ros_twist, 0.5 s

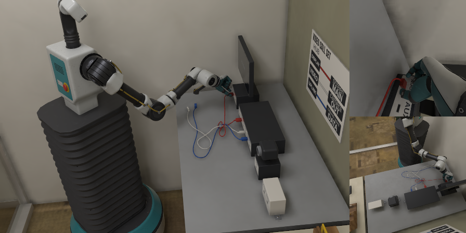R 670 -332 52, 48 -45 -76, 70 71 2, 19, tips 15 23 124, 15 71 126, 6 43 73, -10 41 63, -21 39 59. Base. Camera -685 -1566 1192, 50 65 -57, 74 -66 -10

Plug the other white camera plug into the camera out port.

twist: {linear: {x: -0.059, y: 0.050, z: 0.073}, angular: {x: 0.00, y: 0.00, z: 0.00}}
gripper: {position: 0.019}
thumb: {thumb_x: 0.000, thumb_y: 0.000, thumb_z: 0.000}
index: {index_x: 0.000, index_y: 0.000, index_z: 0.000}
middle: {middle_x: 0.000, middle_y: 0.000, middle_z: 0.003}
ring: {ring_x: 0.000, ring_y: -0.002, ring_z: 0.004}
little: {little_x: 0.000, little_y: 0.000, little_z: 0.000}
cmd_vel: {linear: {x: 0.000, y: 0.000}, angular: {z: 0.000}}
